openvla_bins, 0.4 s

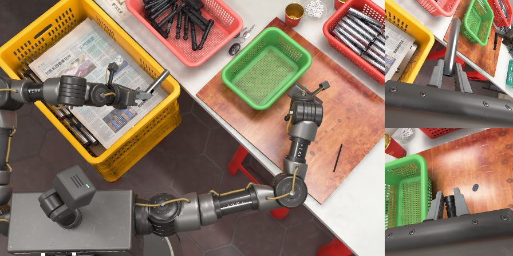R 402 -126 1898, 29 -29 91, 78 62 -6, 21. L -159 -109 1782, 66 -4 75, 73 28 -62, 22. Camera 1867, -4 -34 -94

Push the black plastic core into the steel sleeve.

80 80 115 141 101 138 1 128 128 127 127 128 128 0
